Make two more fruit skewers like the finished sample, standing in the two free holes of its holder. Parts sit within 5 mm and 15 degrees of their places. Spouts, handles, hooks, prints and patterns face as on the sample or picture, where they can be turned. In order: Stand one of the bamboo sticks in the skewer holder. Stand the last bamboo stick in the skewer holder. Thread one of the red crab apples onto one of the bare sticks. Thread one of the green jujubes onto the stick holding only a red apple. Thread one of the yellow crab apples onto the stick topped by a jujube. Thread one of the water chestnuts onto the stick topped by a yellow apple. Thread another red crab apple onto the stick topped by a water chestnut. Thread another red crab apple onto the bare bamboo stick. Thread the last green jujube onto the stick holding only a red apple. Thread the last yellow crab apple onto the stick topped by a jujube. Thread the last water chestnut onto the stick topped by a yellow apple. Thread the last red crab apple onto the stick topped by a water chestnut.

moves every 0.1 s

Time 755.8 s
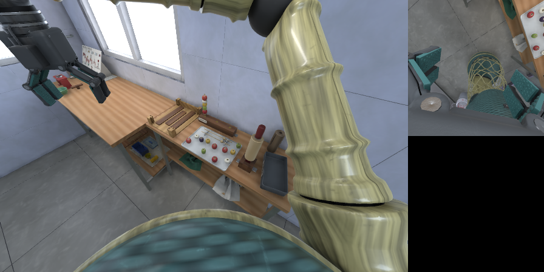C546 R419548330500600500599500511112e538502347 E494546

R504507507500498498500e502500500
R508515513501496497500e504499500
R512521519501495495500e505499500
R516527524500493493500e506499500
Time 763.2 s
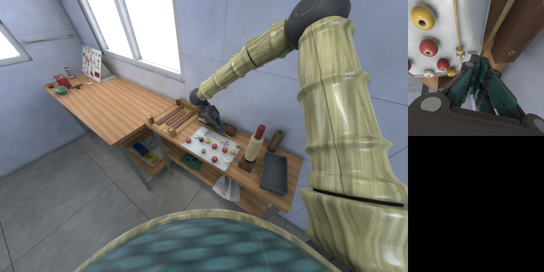C546 R524636399556582486568465565003e565510353 E494546

R492482503515510505500
R492482503515510504500
R491483503515510504500
R490483504516510504500
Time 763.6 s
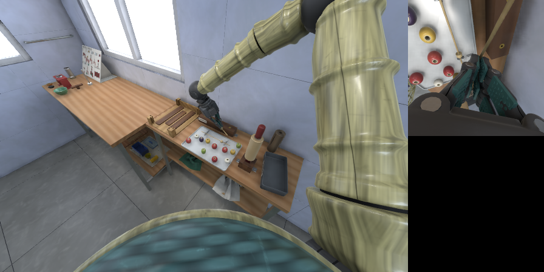C546 R521628400549587497579458545003e567500347 E494546

R490484503516510505500
R491485503515509505500
R491488504515509504500
R490491505516510504500e487483487
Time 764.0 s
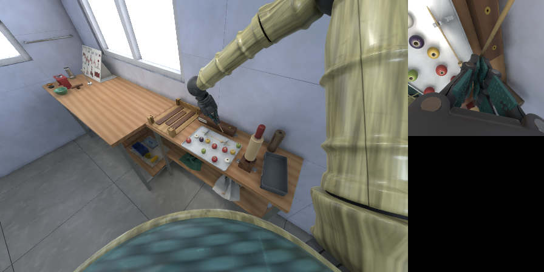C546 R517623402544589510586455525003e565492341 E494546

R490495506515510504500e485485488
R492496509515510504500
R496500511516510505500
R497501514516510505500
